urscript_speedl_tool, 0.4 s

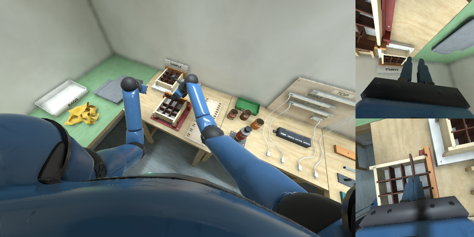R -27 637 565, -45 86 24, 48 0 88, 4. L -230 562 565, -3 76 64, -97 -19 18, 18. Base. Camera 771, 0 85 52, 100 0 0

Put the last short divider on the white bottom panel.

speedl(in_tool([-0.008, -0.001, 0.011, -0.02, 0.01, -0.01]), a=5) # right
rq_move(255) # right
speedl(in_tool([0.000, 0.000, 0.000, 0.00, 0.00, 0.00]), a=5) # left
rq_move(206) # left
set_base([0.000, 0.000, 0.000])
